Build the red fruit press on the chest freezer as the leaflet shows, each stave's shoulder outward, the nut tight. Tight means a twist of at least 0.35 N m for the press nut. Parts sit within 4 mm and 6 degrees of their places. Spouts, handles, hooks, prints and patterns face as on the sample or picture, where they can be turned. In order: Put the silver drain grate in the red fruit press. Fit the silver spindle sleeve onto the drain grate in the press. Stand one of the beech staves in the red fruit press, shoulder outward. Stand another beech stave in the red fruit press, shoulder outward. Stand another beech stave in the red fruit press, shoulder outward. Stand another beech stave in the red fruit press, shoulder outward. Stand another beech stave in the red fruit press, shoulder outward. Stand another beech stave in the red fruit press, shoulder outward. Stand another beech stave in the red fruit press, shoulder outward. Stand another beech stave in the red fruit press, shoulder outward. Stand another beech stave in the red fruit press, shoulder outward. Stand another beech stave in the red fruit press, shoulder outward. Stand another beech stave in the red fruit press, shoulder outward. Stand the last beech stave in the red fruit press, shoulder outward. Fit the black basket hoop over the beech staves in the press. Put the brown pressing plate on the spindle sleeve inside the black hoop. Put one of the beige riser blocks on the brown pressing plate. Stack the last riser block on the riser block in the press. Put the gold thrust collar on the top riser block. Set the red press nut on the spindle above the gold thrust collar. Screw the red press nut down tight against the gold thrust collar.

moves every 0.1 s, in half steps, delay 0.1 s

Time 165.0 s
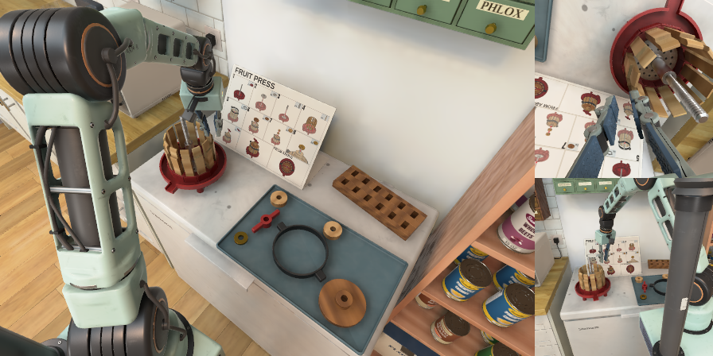C550 R460652419500597524400499503021e446544327

R572530419494564501500
R581538413491574502500
R582540411491578502500
R580540410491576504512
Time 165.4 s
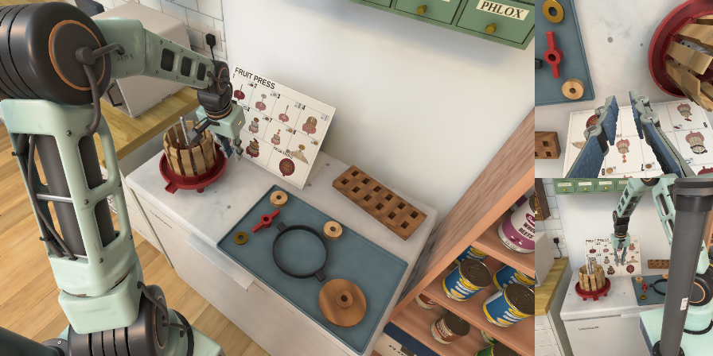C550 R476659400509598517414499551021e444540321

R580540410493578505500
R581540413495578505500
R580540410495576505500
R580540410497576505500
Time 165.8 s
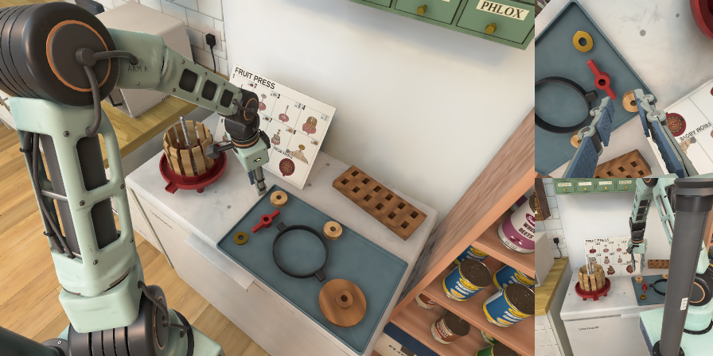C550 R495669378511599505464500593033e447541323

R579540412499576506500
R579540412498576508500
R580540410498576508500e540522535
R580540410501578506500
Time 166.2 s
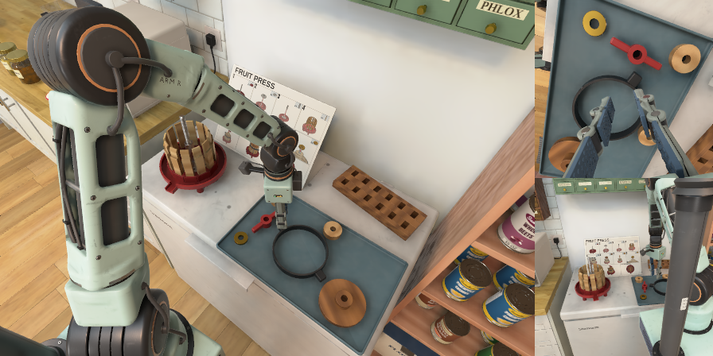C550 R510676361507600499514500599033e453543326

R577540412503578507500
R577538416503574507500
R566532426503564505500
R554528438502552502500
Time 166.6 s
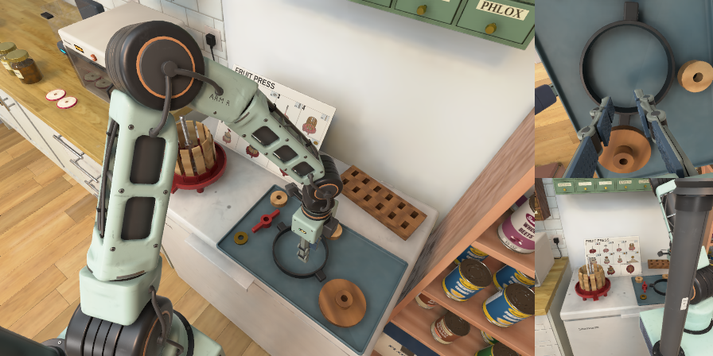C550 R527685342501600499566501575033e466549332

R537518459502536500500
R524510474502522500500
R510504490500510498500
hold
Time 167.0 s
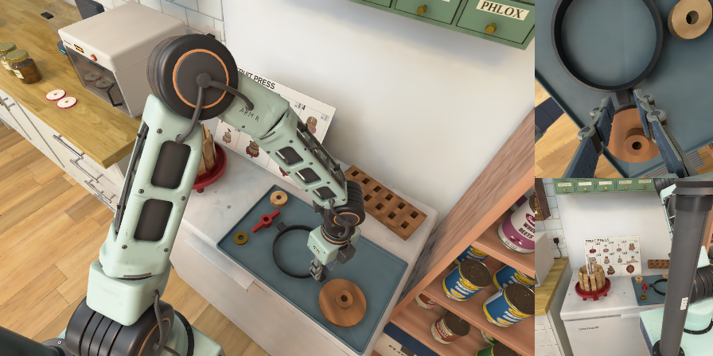C550 R534688333499600500583501556033e476553333

hold
R500500500
R500502498
R500510498
R501522496
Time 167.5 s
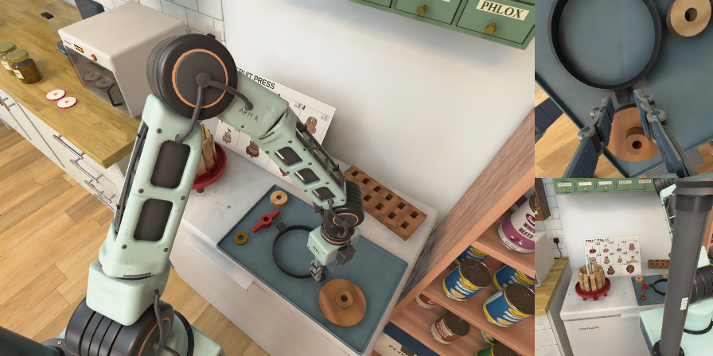C550 R534689333500600500583500556033e476553333

R501530496
R500534500
R499528504
R497518505
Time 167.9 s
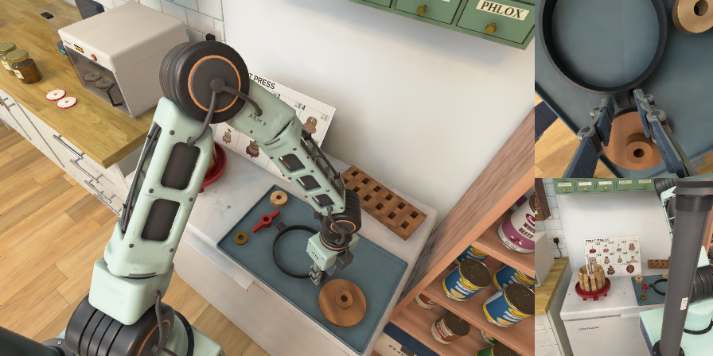C550 R534695333500600500583500556033e479556335

R497510504
hold
hold
R500500500500500500467
hold
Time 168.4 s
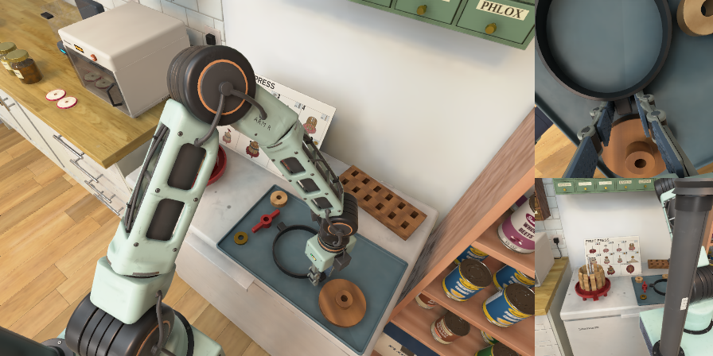C550 R533697333500600500583500556033e481557336

hold
hold
hold
hold
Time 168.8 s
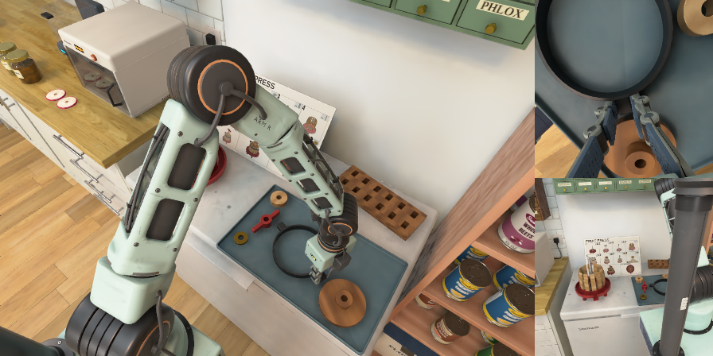C550 R533697333500600500583500556021e481557336

hold
hold
R500482500
R500464500
R498458500
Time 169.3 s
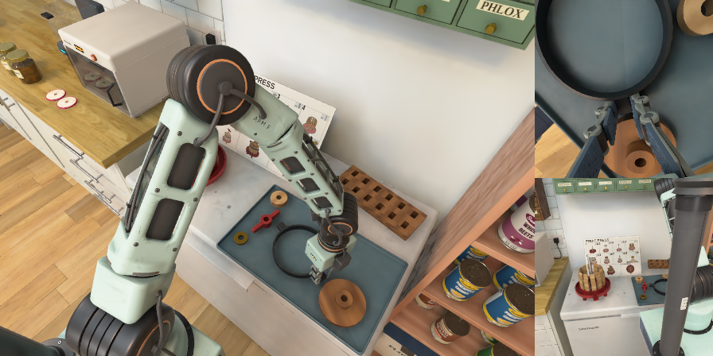C550 R534696333500600499583500556020e480556336

R500460500
R500474500
hold
hold
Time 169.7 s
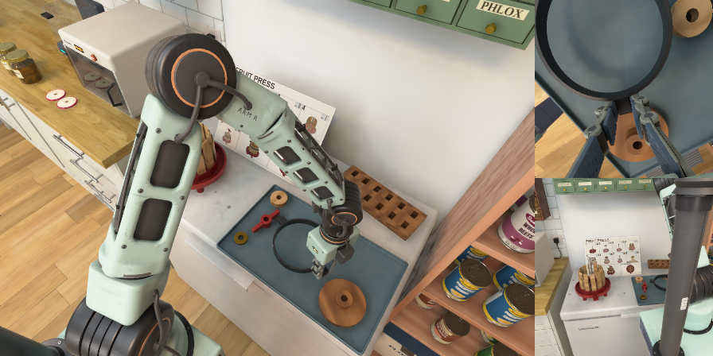C550 R533688333500600500583500556020e475553333

hold
R498490502502500502500
R494480507
R480468518
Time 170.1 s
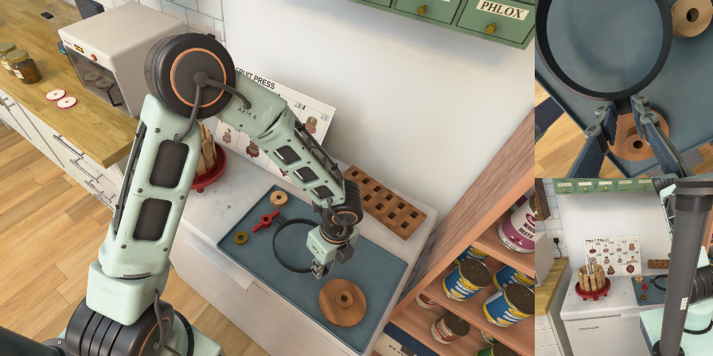C550 R533688333500600499583501556020e475552333

R465460532502498500500e450480494
R446450546500492500500e433474488
R431444559500488502500
R423438566502486502500
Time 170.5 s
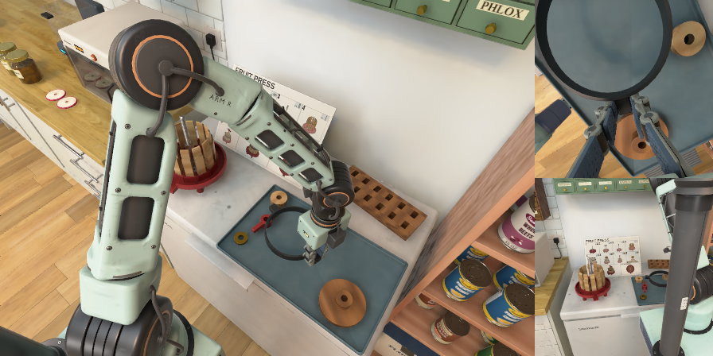C550 R526679340500600500581500558020e464548331

R420436571502484502500
R418436573502484502500
R417438575502484502500
R419438575502482502500
